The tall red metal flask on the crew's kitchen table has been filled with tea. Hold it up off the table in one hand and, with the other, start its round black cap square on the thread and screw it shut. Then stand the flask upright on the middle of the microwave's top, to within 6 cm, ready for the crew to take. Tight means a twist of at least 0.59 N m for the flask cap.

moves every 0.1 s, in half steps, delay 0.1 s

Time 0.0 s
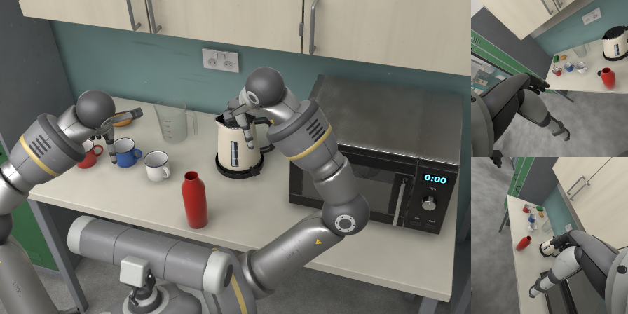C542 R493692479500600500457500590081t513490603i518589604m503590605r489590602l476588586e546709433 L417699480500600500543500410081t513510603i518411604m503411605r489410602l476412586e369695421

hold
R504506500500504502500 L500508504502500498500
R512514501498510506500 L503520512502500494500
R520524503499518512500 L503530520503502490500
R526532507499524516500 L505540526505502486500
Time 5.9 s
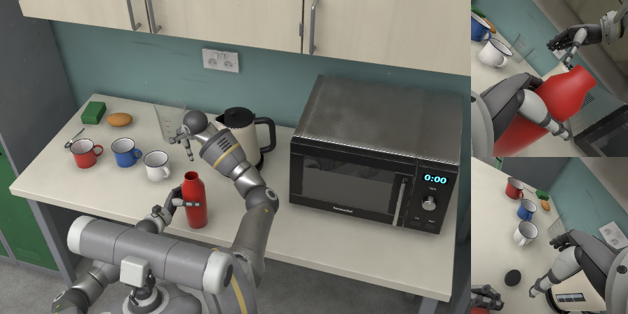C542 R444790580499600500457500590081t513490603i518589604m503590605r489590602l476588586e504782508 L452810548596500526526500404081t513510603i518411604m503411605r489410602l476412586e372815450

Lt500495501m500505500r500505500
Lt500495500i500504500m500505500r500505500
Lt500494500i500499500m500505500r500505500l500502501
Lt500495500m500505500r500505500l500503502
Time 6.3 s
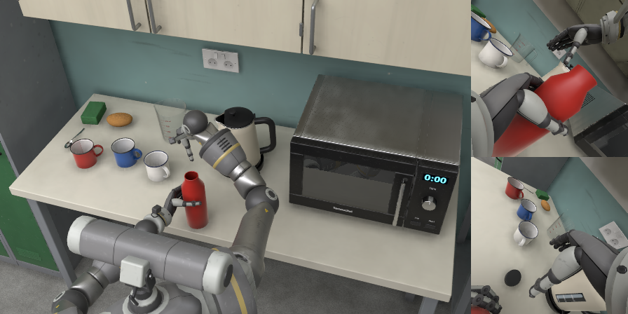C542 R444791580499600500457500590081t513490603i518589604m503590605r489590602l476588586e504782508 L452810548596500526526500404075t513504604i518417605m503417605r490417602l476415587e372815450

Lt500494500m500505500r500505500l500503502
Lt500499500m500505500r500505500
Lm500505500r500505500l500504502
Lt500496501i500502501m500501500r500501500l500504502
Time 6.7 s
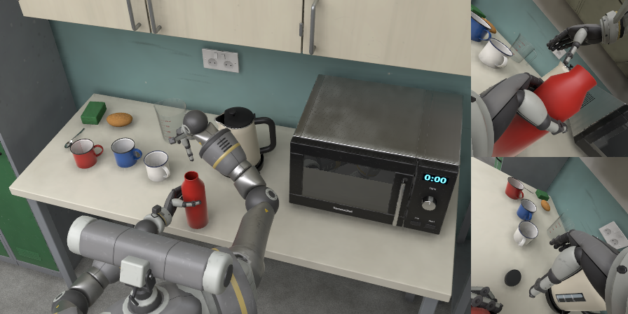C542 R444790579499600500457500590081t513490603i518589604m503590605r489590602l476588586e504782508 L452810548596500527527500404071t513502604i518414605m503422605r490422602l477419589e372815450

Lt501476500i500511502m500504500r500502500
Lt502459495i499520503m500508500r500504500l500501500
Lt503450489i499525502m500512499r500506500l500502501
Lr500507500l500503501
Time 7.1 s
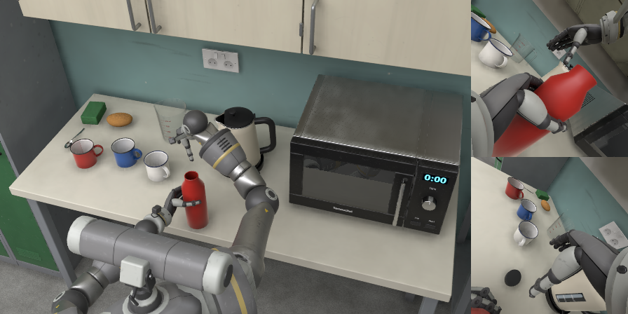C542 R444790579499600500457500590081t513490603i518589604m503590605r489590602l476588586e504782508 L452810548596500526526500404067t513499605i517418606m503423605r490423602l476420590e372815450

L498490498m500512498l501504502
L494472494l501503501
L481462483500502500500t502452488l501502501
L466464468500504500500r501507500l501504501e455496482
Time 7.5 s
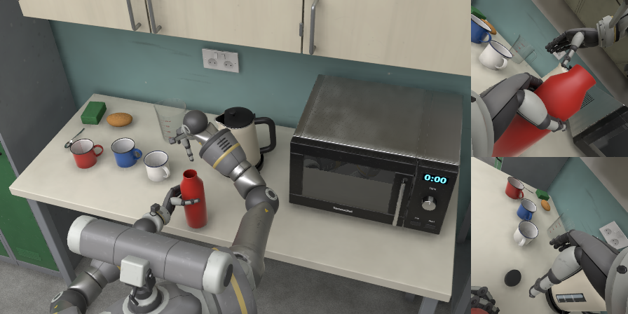C542 R444791580499600500457500590081t513490603i518589604m503590605r489590602l476588586e504782508 L451807547596500526526500404066t513499605i516419606m503424605r489423602l476421590e371815449

L454474458500504500500e442496473
L452480457500506500500l501503501e436488471
R500516500 L452480457502506500500e434480472
R502538498 L451482455500506500500
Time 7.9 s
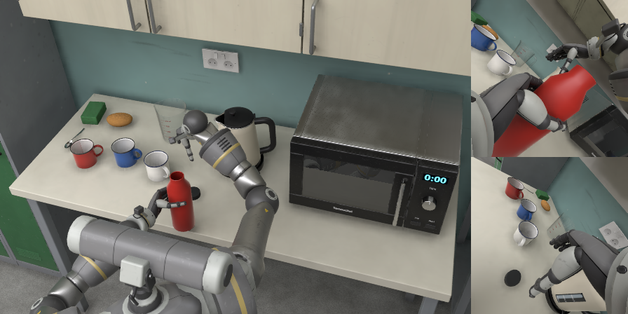C542 R444791580499600500457500590081t513490603i518589604m503590605r489590602l476588586e504782508 L441802538597500523523500403066t513499605i516419606m503423605r489423602l476421590e359814444

R502558498500500498500 L454484458500506500500
R500568500 L460484462
R500574500 L468488470500504500500
R502576498 L477490477
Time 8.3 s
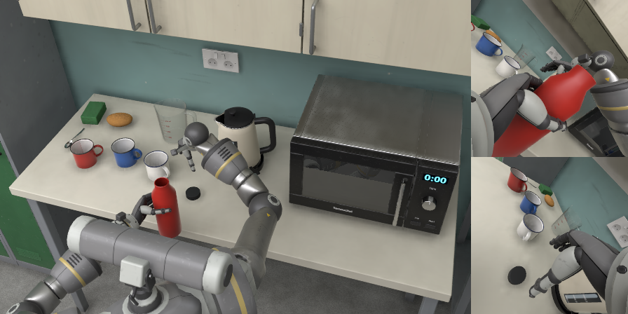C542 R445804579500600500457500590081t513490603i518589604m503590605r489590602l476588586e507787507 L431799529598500520520500402066t513499605i516419606m503423605r489423602l476420590e346809437

R502572498 L485494487
R502566498 L494498494
R502554500
R502540500 L500498500
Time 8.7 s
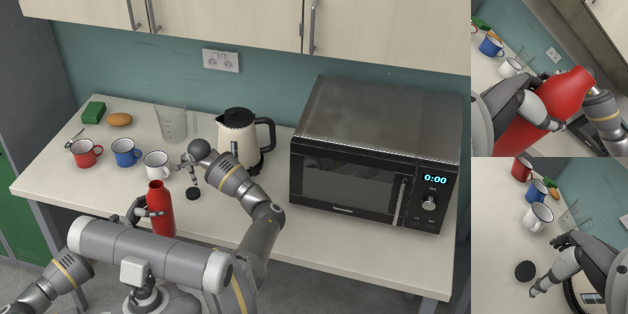C542 R445820579500600500457500590081t513490603i518589604m503590605r489590602l476588586e509793504 L428798527598500519519500402066t513499605i516419606m503423605r489423602l476420590e341806435

R500524498 Lt501452488i501521501l500502501
R500510500
R500502500
hold
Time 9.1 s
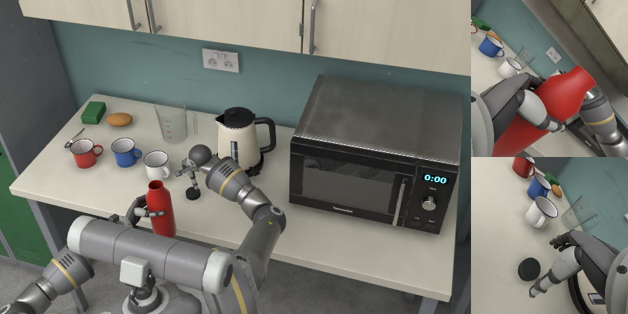C542 R445824579500600500457500590081t513490603i518589604m503590605r489590602l476588586e509795503 L428798527598500519519500402065t511499605i517420606m503423605r489423602l476420590e341806435

Li501518502
hold
hold
R500510500t500503501i500497501m500496500r500496500l500497501
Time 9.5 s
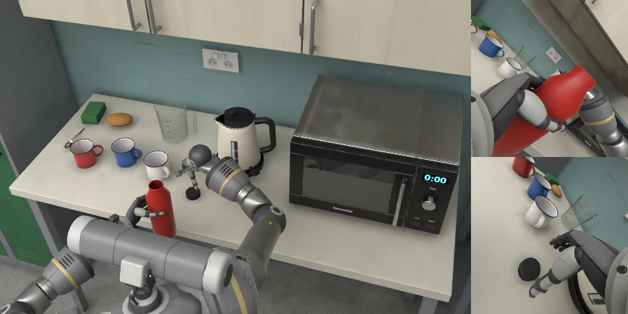C542 R445824579500600500457500590081t513490603i518589604m503590605r489590602l476588586e509795503 L428798527598500519519500402066t511499605i517419606m503423605r489422602l476419590e341806435

R500526498t500505501i500495501m500495500r500495500l500497502
R500540498m500495500r500495500 Lt504453489i500521502
R500546498t500504500i500495500m500495500r500495500
R498544498t500505500i500495500m500495500r500495500l500498501
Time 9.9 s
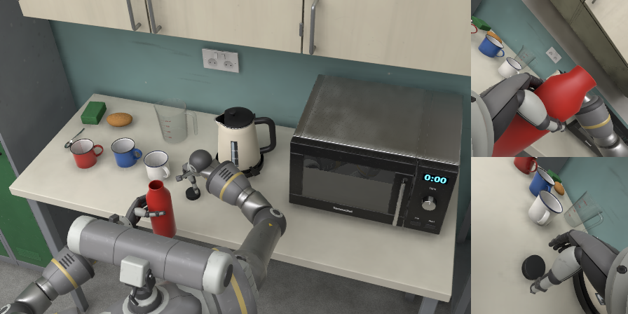C542 R445830579500600500457500590078t513494604i518584605m503585605r490585602l476585587e509797502 L428798527598500519519500402066t511499605i517418606m503423605r489422602l476419590e341806435

R500540498t500505500i500495500m500495500r500495500l500497502
R500532500t500506500i500495500m500495500r500495500
R500526500t500505500i500495500m500495500r500495500l500497501e496516494
R500516500t500506500i500495500m500495500r500495500l501496502
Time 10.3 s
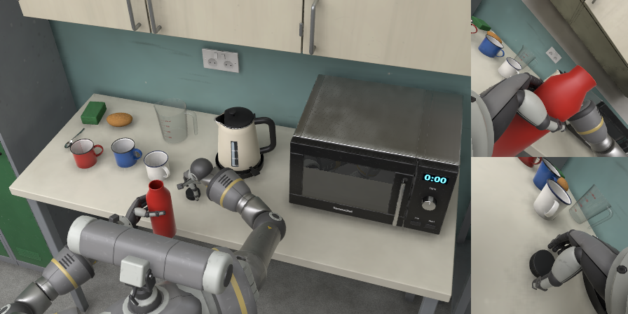C542 R445839579500600500457500590065t513501604i518578605m503579605r490579602l476582589e509800501 L428798527598500519519500402066t512499605i517418606m503423605r489422602l476419590e341806435

Rt500506500i500495500m500495500r500495500l500495502
R500500498t500505500i500495500m500495500r500495500l500494501
R500500498t500505500i500495500m500495500r500495500
Rt500505500i500495500m500495500r500495500l500496500
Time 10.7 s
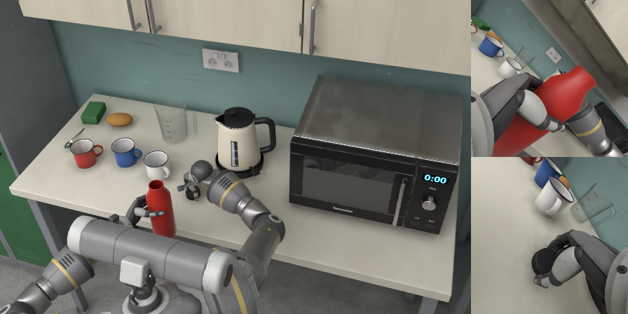C542 R445840579500600500457500590053t513507604i518571605m503573605r490572602l477574592e509802500 L428798527598500519519500402066t512499605i517418606m503423605r489422602l476420590e341806435

Rt500505500i500495500m500495500r500495500l500495500 Lt505452489l500504501
R500498500t500499500i500498500m500495500r500495500l500494500
Rt500499500i500501500m500495500r500495500l500494500
R500496500t500509500i500496500m500499500r500496500l500496500
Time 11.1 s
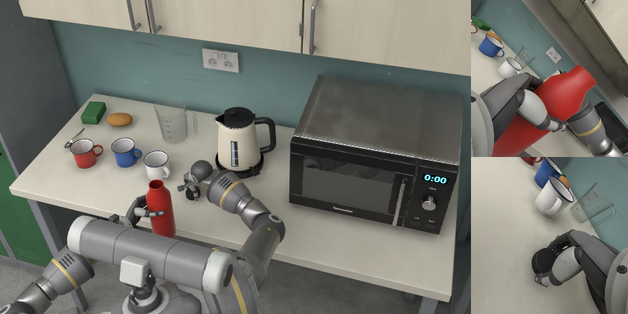C542 R445840579500600500457500590048t513508604i518568605m503567605r490566602l477568591e509802500 L428798527598500519519500402066t513499605i517418606m503423605r489423602l476420590e341806435

Rt502528495i500487498m500496499
R500488498t504542487i500479496m500491498
R500470498t504543483i499476494m500487496
R500446498t504542483i499473493m500484496r500499500l500499500
